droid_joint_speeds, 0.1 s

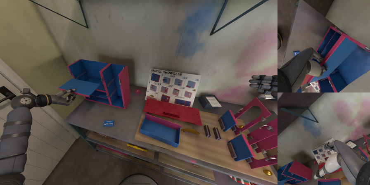R joints 0 49 66 136 -90 88 -98, 366 -368 1312, 52 78 -33, 82 -57 -4, 96, tips 15 -12 123, 21 106 124, 4 106 125, -13 107 122, -28 104 102. L joints 9 42 22 96 77 -73 132, 576 434 1087, 81 -58 8, -13 -6 99, 0, tips 15 -39 124, 22 -52 125, 7 -51 125, -10 -43 55, -22 -42 51. Torso joints 776. Base. Camera 134 2 1493, 73 2 -68, 3 -100 0

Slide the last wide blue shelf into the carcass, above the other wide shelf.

[0.00, 0.00, 0.00, 0.00, 0.00, 0.00, 0.00, 0.00, 0.000, 0.000, 0.000, 0.000, 0.000, 0.000, 0.000, 0.000, 0.000, 0.000, 0.000, 0.000, 0.000, 0.000, 0.000, 0.16, 0.04, -0.10, -0.21, 0.13, -0.08, -0.18, 1.00, 0.000, 0.000, 0.000, 0.000, 0.000, 0.000, 0.000, 0.000, 0.000, 0.000, 0.000, 0.000, 0.000, 0.000, 0.000, 0.000, 0.000, 0.000, 0.00]
